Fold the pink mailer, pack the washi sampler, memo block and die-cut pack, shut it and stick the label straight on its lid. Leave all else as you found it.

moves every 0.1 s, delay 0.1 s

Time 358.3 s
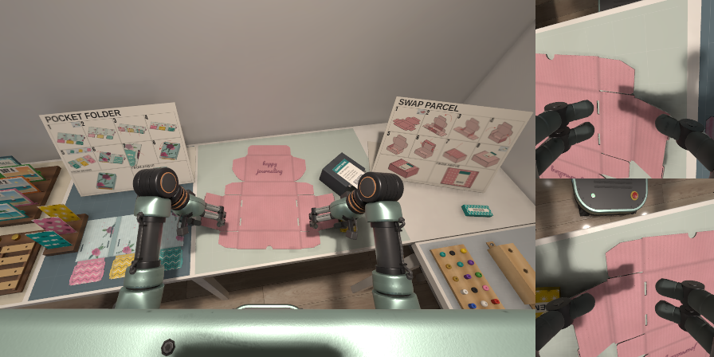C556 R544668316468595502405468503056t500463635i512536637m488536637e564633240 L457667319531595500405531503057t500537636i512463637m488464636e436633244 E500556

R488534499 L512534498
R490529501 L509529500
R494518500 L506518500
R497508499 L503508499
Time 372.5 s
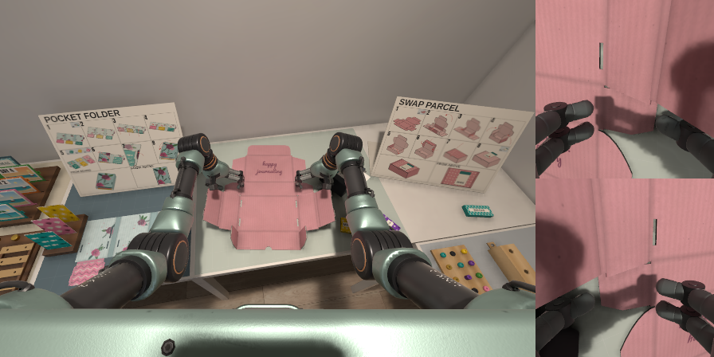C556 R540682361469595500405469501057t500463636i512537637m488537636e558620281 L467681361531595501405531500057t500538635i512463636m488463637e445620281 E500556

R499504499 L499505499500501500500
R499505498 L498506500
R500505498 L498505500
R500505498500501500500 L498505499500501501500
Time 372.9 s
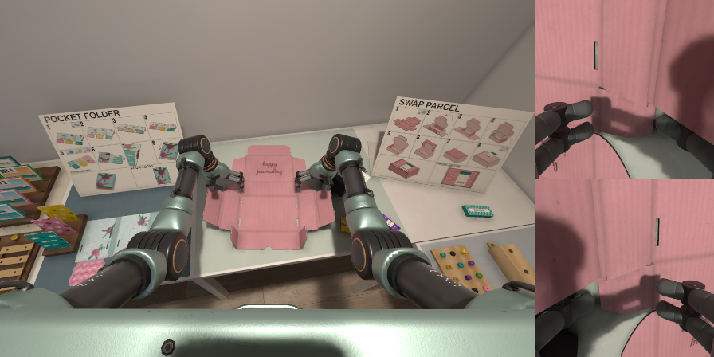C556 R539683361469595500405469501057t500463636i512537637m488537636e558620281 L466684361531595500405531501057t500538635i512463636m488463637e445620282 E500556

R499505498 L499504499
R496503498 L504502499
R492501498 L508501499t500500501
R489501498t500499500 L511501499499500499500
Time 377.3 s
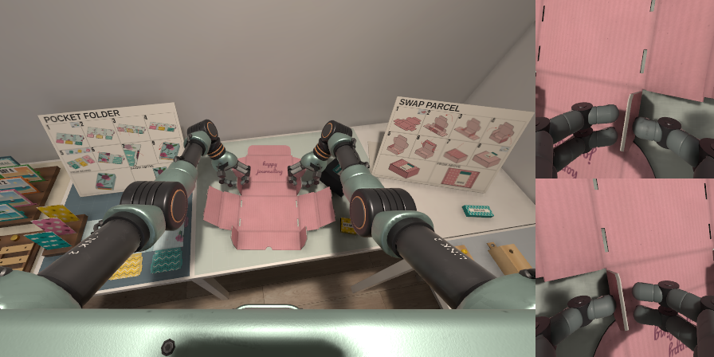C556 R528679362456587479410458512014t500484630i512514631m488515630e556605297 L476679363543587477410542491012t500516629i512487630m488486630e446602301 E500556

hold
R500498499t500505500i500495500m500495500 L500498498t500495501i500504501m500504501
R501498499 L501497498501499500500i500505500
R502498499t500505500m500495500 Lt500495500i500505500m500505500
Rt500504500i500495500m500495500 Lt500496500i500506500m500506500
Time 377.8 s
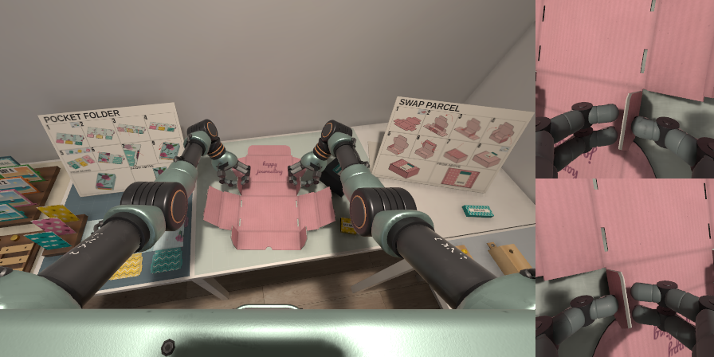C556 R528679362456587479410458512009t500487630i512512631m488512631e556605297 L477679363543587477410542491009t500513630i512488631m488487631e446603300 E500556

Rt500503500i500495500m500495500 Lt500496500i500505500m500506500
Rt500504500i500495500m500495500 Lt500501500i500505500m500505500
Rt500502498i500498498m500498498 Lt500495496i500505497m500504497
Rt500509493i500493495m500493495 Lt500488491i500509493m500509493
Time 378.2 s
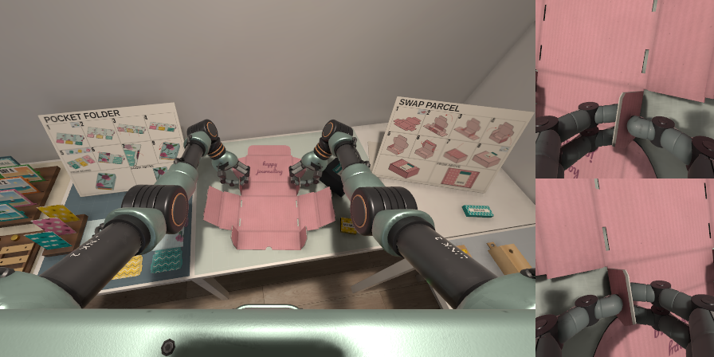C556 R529679362456588479410458512002t500489630i512508631m488509631e557604298 L477679363543588478410542491002t500511631i512492632m488492632e446604300 E500556

R499499497502500500500t500514488i500488491m500488491 L500499497503500500500t500483487i500512491m500512491
R499498496507500499500t500516487i500487491m500487491 L501498495507500500500
R498497493510500499500t500516489i500486492m500486492 L502497493510500501500t500483488i500512492m500513492
R497496492513500499500 L502496492513500501500i500512493
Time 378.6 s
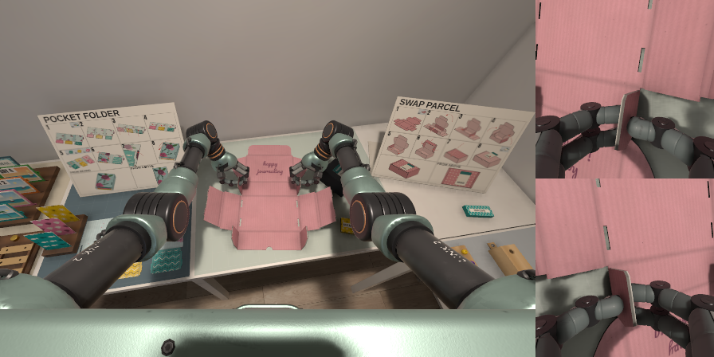C556 R529679362457589482410459510000t500490629i512507630m488508630e556608294 L476679362542589481409542493000t500511629i512494630m488493630e446608295 E500556

R497496491517500500500m500487492 L502496491517500500500
R497497491520500501500 L502497490520500500500
R497498490521500502500 L502497490522500498500
R497498490522500503500 L503498490522500497500
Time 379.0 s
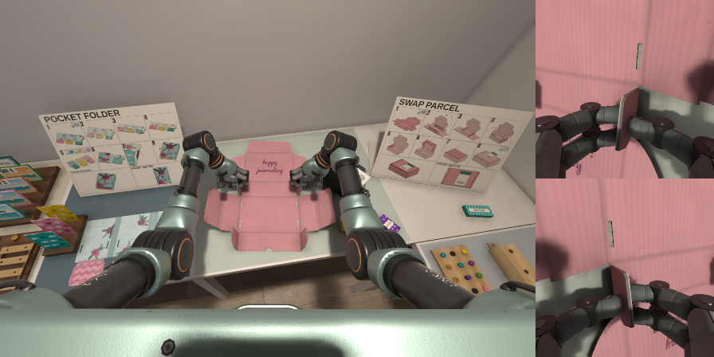C556 R529678360459591502409459501000t500490629i512507630m488507631e555621279 L476678360541591501409541502000t500510629i512494630m488493631e448621280 E500556

R497499489522500503500 L503499490521500496500
R497500489522499503500 L503499490521500496500
R497501489521499503500 L502500490522501497500
R497502490521499504500 L503502490522501497500
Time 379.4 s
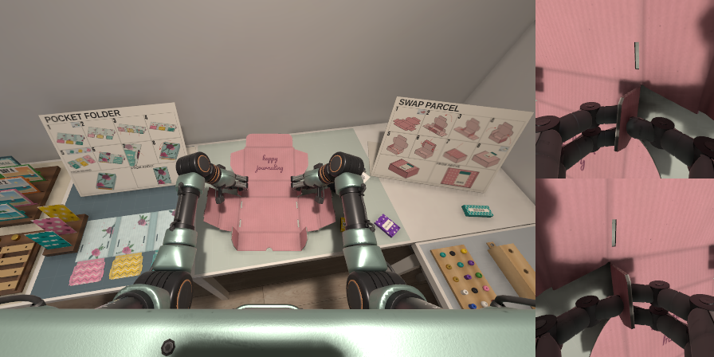C556 R529677357457586529410459487000t500490628i512507630m488507631e554630261 L476677358544585528410541515000t500510628i512493630m488493631e448629262 E500556

R497503490522499504500 L503502490522502497500
R497504489521498503500 L503504489520502497500t500484490m500513490
R497507487518498503500 L503506487518502497500
R497509485515499503500 L502509485515501497500
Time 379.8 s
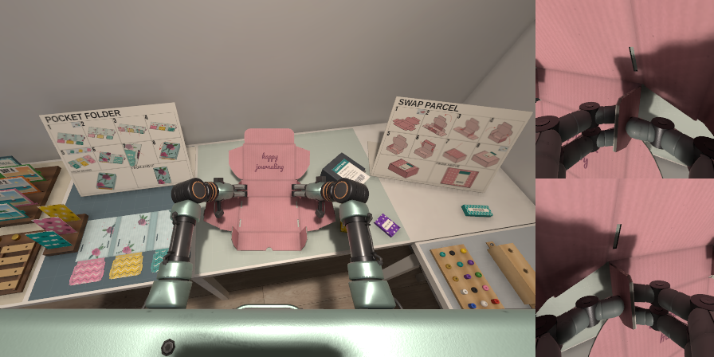C556 R529676355454572552411462474000t500490628i512507630m488507631e555633245 L476677355547572551412537529000t500510628i512493630m488493631e448633246 E500556

R497513482511499502500t500515491m500486490 L502512483511501498500
R497516482506499501500 L502516482506501499500
R497519484 L502519484
R498520487 L502519487
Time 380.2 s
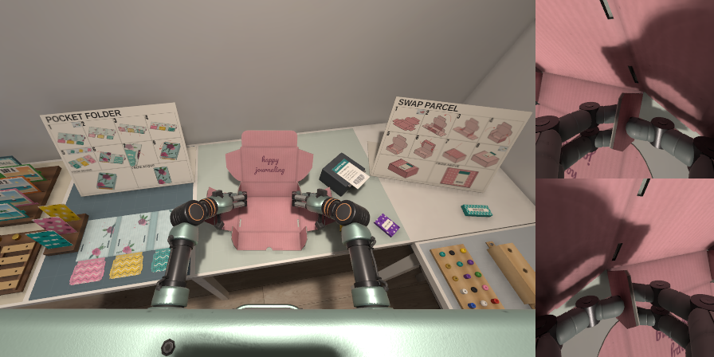C556 R529678350453562563412467467000t500491628i512508631m488509630e556633234 L476679350549562562413533536001t500510628i512492631m488492630e447633235 E500556

R498517491 L502516491t500486492i500515490m500516490
R499512495t500514493i500485489 L501511495
R499509497 L501509496
R499507498494500501500 L501507498494500499500t500487494i500516488
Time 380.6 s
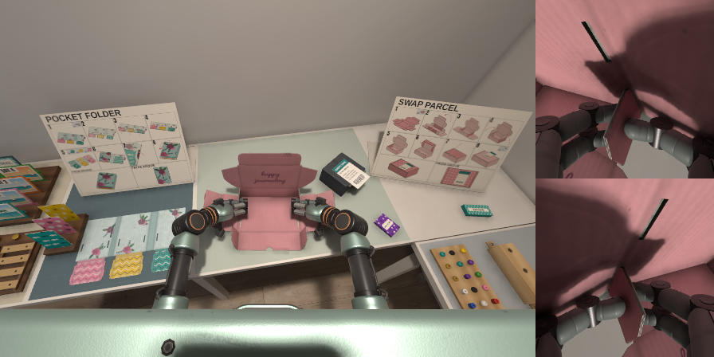C556 R529683346453561563412467466000t500492627i512508632m488510630e555633231 L477683346549561562413533536000t500509627i512492632m488491630e447633232 E500556

R499502501481501500500 L502501501481499500500
R499497505468502499500t500513494i500484488m500483490 L502496505468499501500
R499492510462502497500 L501492510461498503500
R500492512460502497500 L500492512460498504500
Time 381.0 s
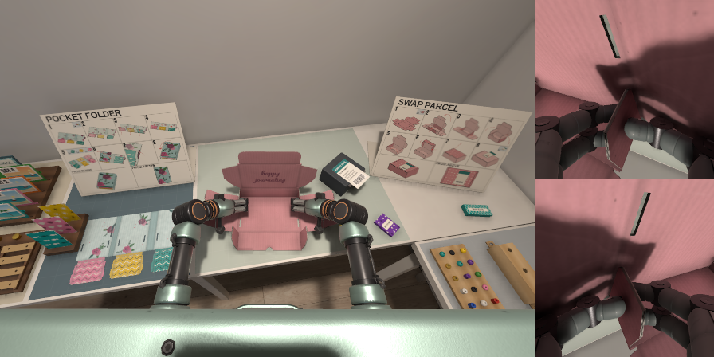C556 R528682346454574549411461476000t500492627i512508632m488510630e554633239 L477682347547574548412539527000t500509627i512492632m488491630e448633240 E500556

R500493513461502497500 L500492513461498504500
R500494512467501497500t500508497i500489492m500489494 L500493512467499504500t500492497i500511492m500511494
R500496506481500498500t500502500i500497499m500497499 L499496506481500502500t500498499i500503498m500503499
R500498500t500499500i500501500m500501500 L500498500t500501500i500499500m500499500
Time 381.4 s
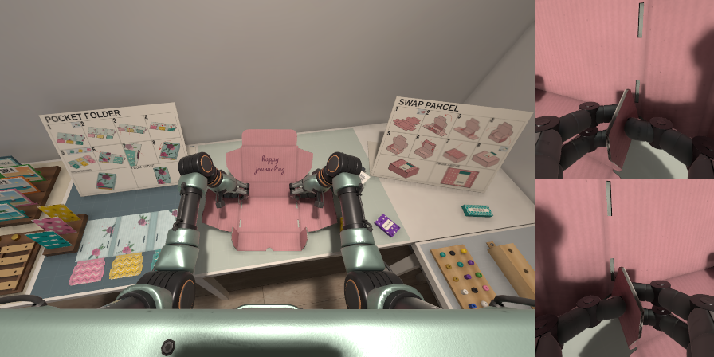C556 R529679350459591507409459499000t500492627i512508632m488509630e553628266 L477679350541591506409541504000t500508627i512492632m488491630e450627267 E500556

R500499497t500497500i500502500m500502500 L500498497t500503500i500498500m500498500
R500498498501500501500t500496500i500504499m500503499 L500498498501500499500t500504501i500496500m500497500
R500498500502500501500t500493501i500507499m500505499 L499498500502500500500t500506502i500493500m500494500
R501497497505500501500t500488503i500513499m500511500 L499497497505500499500t500512503i500487499m500489500
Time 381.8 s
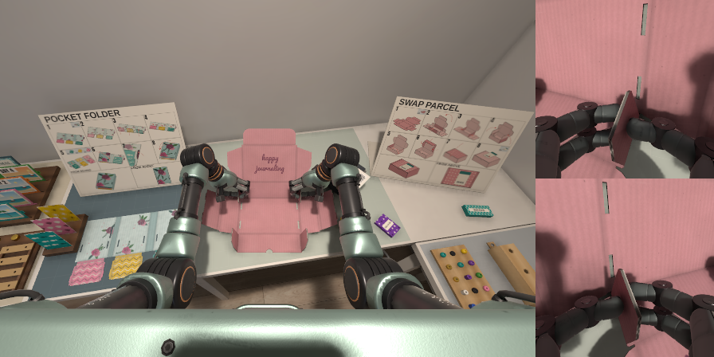C556 R529678350459591502409459501004t500489627i512510632m488511631e553626269 L477678350541591502409541502004t500511627i512490632m488489631e449626270 E500556

R501494488513500503500i500511499 L499494488512500496500
R501491476521499505500i500507499 L499491476521501494500
R501490463525499506500t500496500 L499491463526501494500i500497499
R501493456526499505500 L499493455527501496500
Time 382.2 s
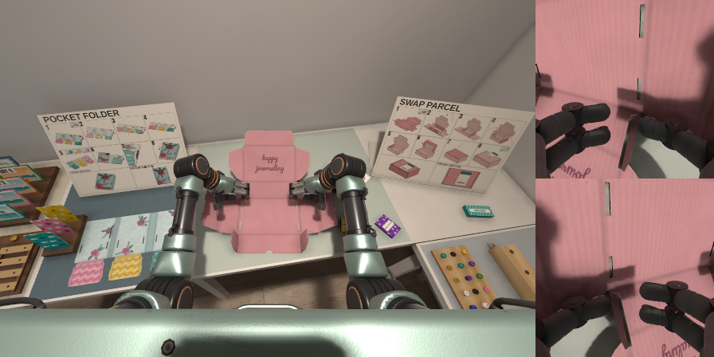C556 R529676345456588517410456493026t500479630i512522631m488521631e554631255 L476676346545588516411544509026t500522630i512478631m488479631e448630256 E500556

R500497454524499502500t500499500 L500497454524501498500t500501500
R499500457520500501500 L501500458520500499500
R499501465516500500500 L500502466515500499500
R500502474512500500500 L499502473511500500500
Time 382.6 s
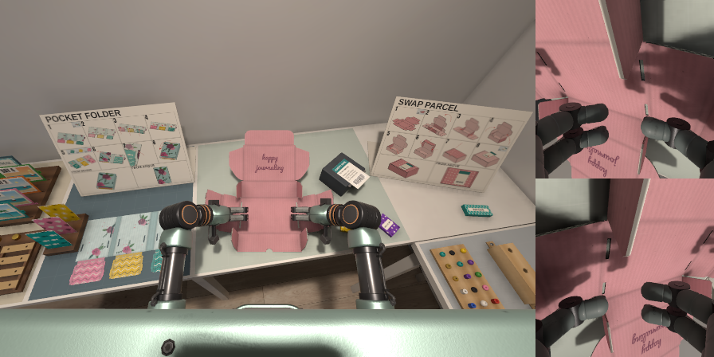C556 R529674330452576544412458477029t500477629i512522631m488522631e554632225 L476674330549575544413542525028t500523630i512478631m488478631e449632226 E500556

R500500487 L499500486506500500500
hold
hold
R500501500500500500500
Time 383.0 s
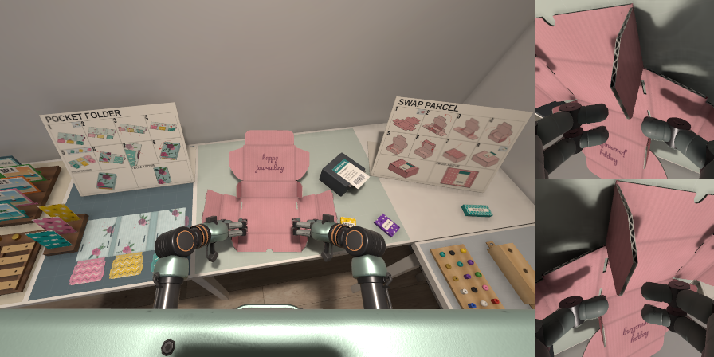C556 R529674323452571552412461473029t500477629i512522631m488522631e554630213 L476674323549570552413539530029t500524630i512478631m488478631e449629214 E500556

hold
L500500499
L500500500
R500499500 L500500501
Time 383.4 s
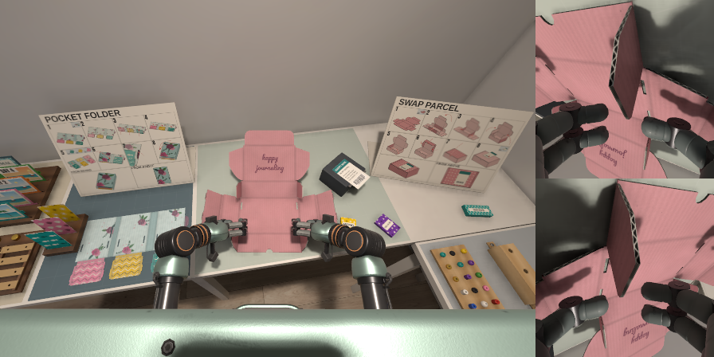C556 R529675322452571552412461473029t500477629i512522631m488522631e554629213 L476675323549570551413539530029t500524630i512478631m488478631e449629214 E500556

hold
hold
hold
R499503490t500505500i500495500m500495500 L501503489t500494500i500505500m500505500
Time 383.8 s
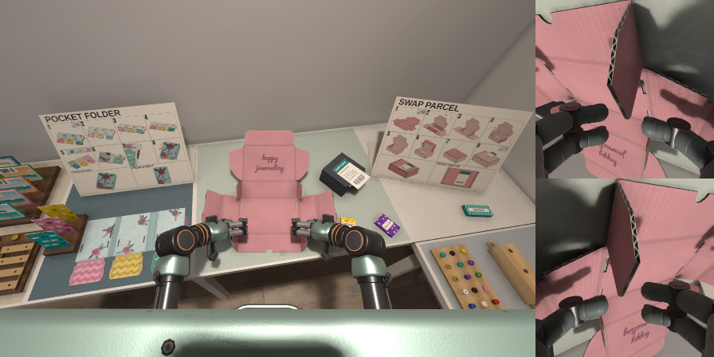C556 R529675322452571552412461473029t500477629i512522631m488522631e554630213 L476675323549570551413539530029t500524630i512478631m488478631e449629214 E500556

R499507480499500500500 L501507480499500500500
R499509475t500505500i500495500m500495500 L502508475498500500500i500505500m500505500
R499509477499500500500t500503500i500495500m500495500 L502508476t500497500i500505500m500505500
R499506486t500502500i500495500m500495500 L501505485t500498500i500505500m500505500
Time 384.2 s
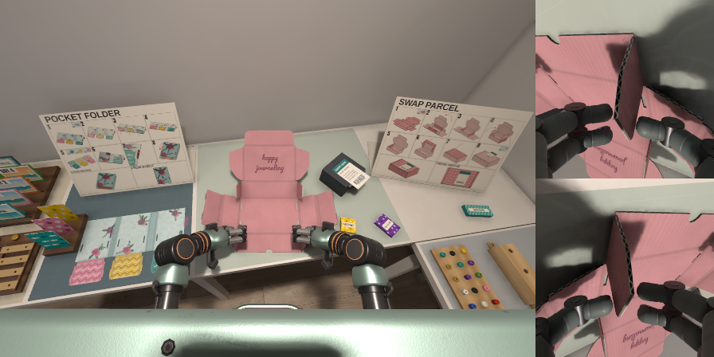C556 R528677316452571551412461473020t500481629i512518631m488518631e553628207 L476677317549571550413540529019t500518630i512482631m488482631e450627209 E500556

Rt500502500i500495500m500495500 Lt500498500i500505500m500505500
R500500500t500503500i500495500m500495500 Lt500497500i500505500m500505500
Rt500504500i500495500m500495500 Lt500496500i500505500m500505500
Rt500504500i500495500m500495500 Lt500496500i500505500m500505500
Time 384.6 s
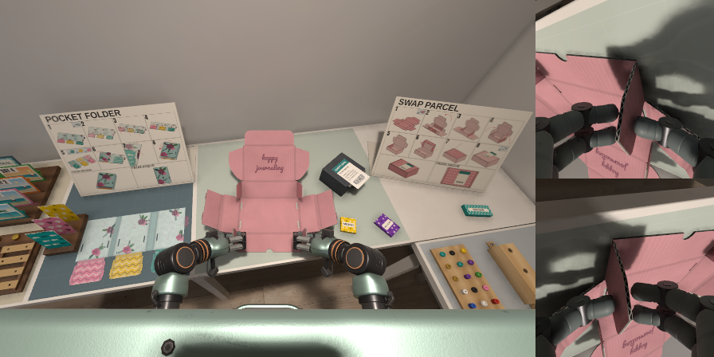C556 R528679313452571551412460473012t500483630i512513631m488513631e553626204 L476679313549571550413540529012t500516630i512487631m488488631e451626206 E500556

Rt500504500i500495500m500495500 Lt500496500i500505500m500505500
Rt500504500i500495500m500495500 Lt500496500i500505500m500505500
R500499500498500500500t500500499i500498500m500498500 L500499500498500500500t500498498i500502499m500502499
R500498503491499500500t500506496i500495497m500496497 L500499503491500500500t500491493i500507495m500507495
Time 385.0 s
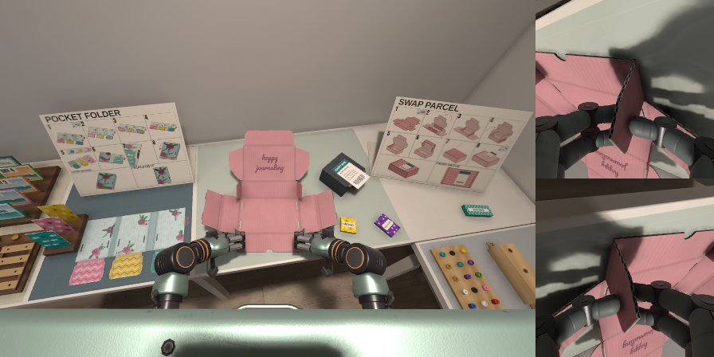C556 R528679313452572551412460473004t500487630i512508631m488508631e553626205 L476679313549571550413540529004t500513631i512492631m488492631e450626206 E500556

R500497507483499500500t500512491i500490493m500491493 L501498507483500500500t500485488i500512491m500511491
R500498509479500500500t500517488i500487490m500487491 L501498509479500500500t500484488i500513491m500512491
R500498509478500500500t500516489m500488492 L500497509478500500500t500483489i500514491m500513492
R499498508478500500500t500517489i500486491m500487492 L500498508478500500500t500484490
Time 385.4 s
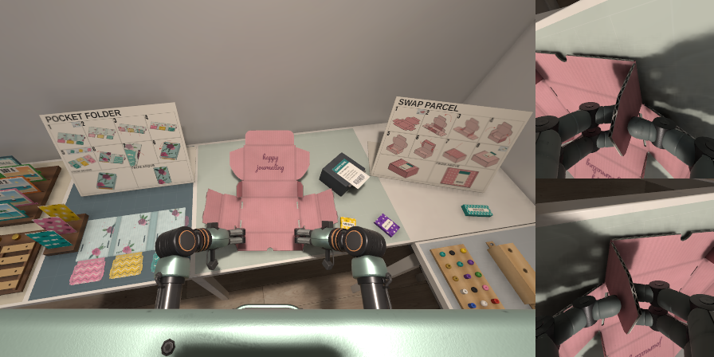C556 R528678315452580536412456481002t500488629i512507631m488507630e553630215 L476678316549580535413544520001t500511628i512492630m488494630e451630216 E500556

R499498508479500501500t500516490 L501498507479501500500m500513493
R498498508479499501500 L501498508479501499500i500514490
R498499508478499501500t500514492i500486489m500486492 L502499508478501499500
R498500508479499501500 L502500508478501499500
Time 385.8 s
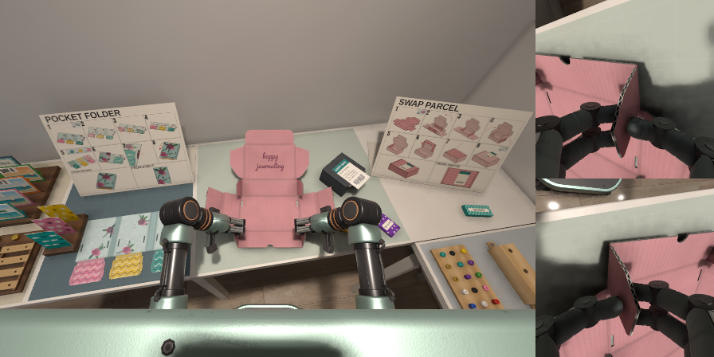C556 R529678318452587511412452496000t500489627i512507632m488507630e555633232 L476678318548587511412547506000t500511628i512493631m488494629e449633233 E500556

R498501508480500501500 L502500508480501499500
R498501507480500501500 L502500508480500499500
R498501508480499501500t500514494i500485488 L502501508480500499500
R498503511481499501500 L501503511481501499500
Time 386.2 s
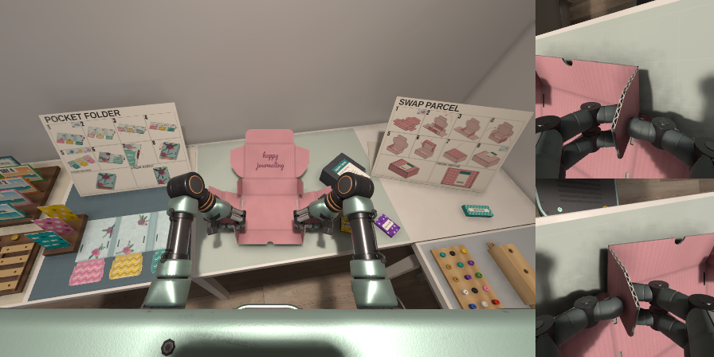C556 R529678321452587487412453509000t500490626i512507632m488507630e556632249 L476678321547587486412547492000t500511628i512493631m488493630e448632250 E500556

R498506514484500501500 L502506514484501499500
R498510515487500501500 L502509515488500499500t500486492i500515489
R498513514491500501500 L502512515492500499500
R498516513495500501500t500513495i500484488m500485490 L501516514495500499500
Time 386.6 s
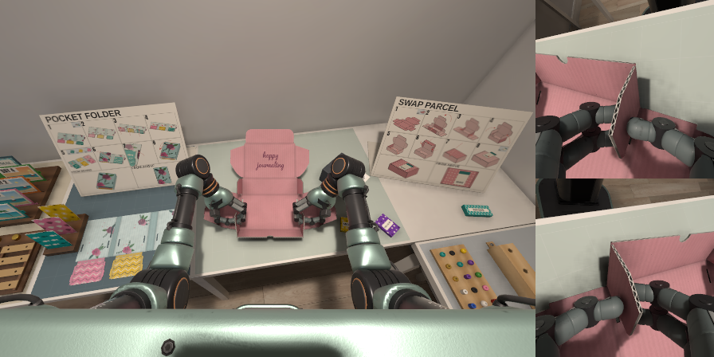C556 R529679326452581467412456520000t500490627i512508631m488507631e557628266 L476679326547581466412543482000t500510628i512493630m488494630e446628267 E500556

R498518511 L501518512
R498515506 L501514507
R499510502t500511496i500482488m500484488 L500509502t500486493i500517489m500514490
R499507500 L500506500
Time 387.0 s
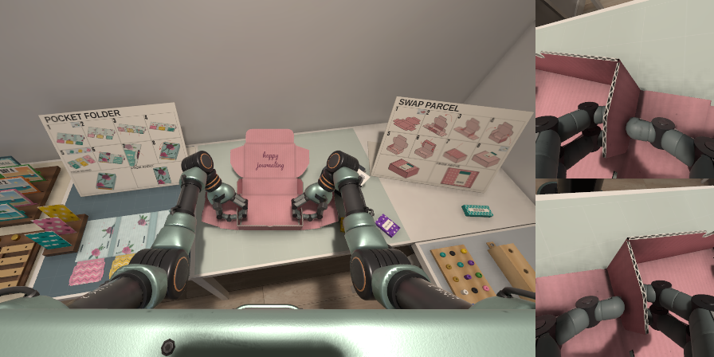C556 R528684330452579463412457522000t500491626i512509630m488508632e557624273 L477684331547580462412542479001t500510627i512491630m488493632e446624275 E500556

R499506499503500501500 L500505499503501498500
R499502497511500501500m500483487 L500502497511501498500
R499498495520500502500 L500498495520500499500t500487494m500515488
R499494490527499502500 L500493491527500499500
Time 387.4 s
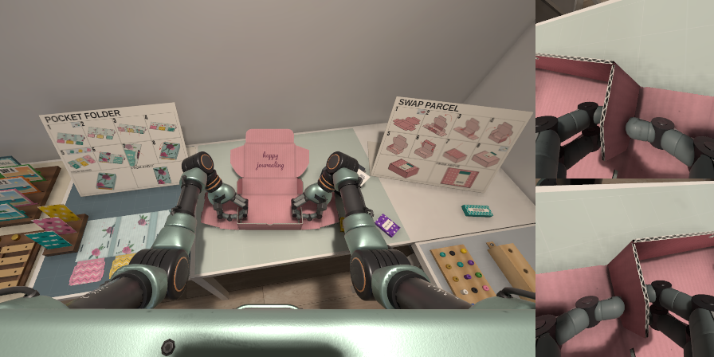C556 R529684331452582467412456520000t500491626i512509630m488508632e557626271 L477684331547581466412544482001t500510627i512491630m488493632e446625272 E500556

R499491487532499501500 L500491487532501499500
R499492488527500501500t500505499i500490495m500491494 L500492488528501498500t500494497i500509495m500508494
R499496493515500501500t500500501i500499500m500499500 L500495493515501499500t500499500i500501500m500501500
Rt500498500i500501500m500501500 L500499498t500502500i500499500m500499500
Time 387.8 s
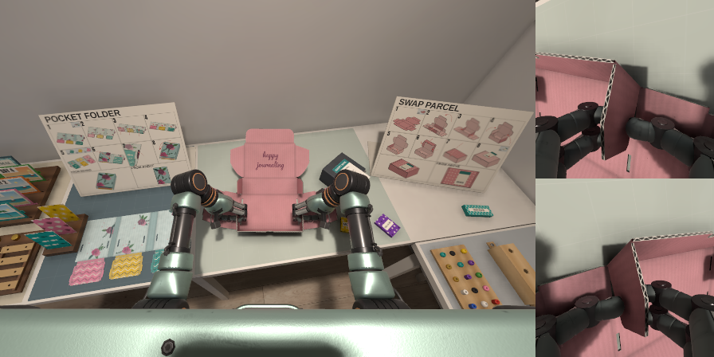C556 R528680328452588500412452502000t500491627i512509631m488508632e555633249 L476681329547588500412547500001t500510627i512491631m488493632e448632250 E500556

R499501501t500497500i500503499m500503500 L500500501t500503500i500498499m500497500
R500499500t500496500i500504499m500504499 L500499500t500504500i500497499m500496499
R500497497t500491501i500509499m500511499 L500497498t500509502i500492499m500489499
R500493498499500500500t500487503i500513500m500514499 L500492498500500499500t500514501i500487500m500485499
